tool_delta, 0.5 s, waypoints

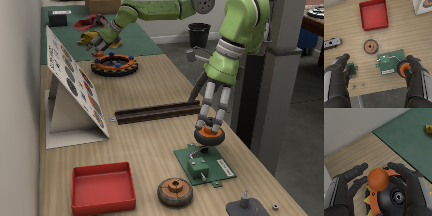R -286 514 1472, -64 73 25, 37 1 93, 44, tips 18 -30 146, 18 30 146, -18 33 147, -18 -33 147. L 103 407 725, -31 95 -9, -3 8 100, 126, tips 18 74 147, 18 -74 147, -18 -74 147, -18 74 147. Base. Camera 1438, 1 48 88, 100 -1 0

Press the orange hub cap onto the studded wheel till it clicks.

R460561472494500505499t500500500i500500500m500479494r500522494 L500500500 B500500500
